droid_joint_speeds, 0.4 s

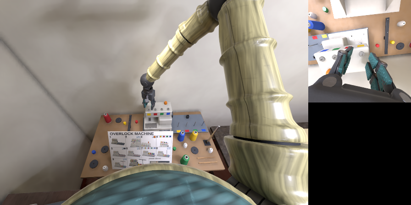R joints 127 13 25 108 123 35 90, 708 -114 288, 3 -3 -100, 57 82 0, 47. Torso joints 832. Base. Head -13 46. Camera 129 -19 922, 68 -16 -72, -22 -97 0

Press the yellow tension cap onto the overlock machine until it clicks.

[-0.10, -0.12, 0.18, -0.06, -0.12, 0.05, -0.43, 0.58, -0.001, 0.000, 0.000, 0.000, 0.00, 0.00]
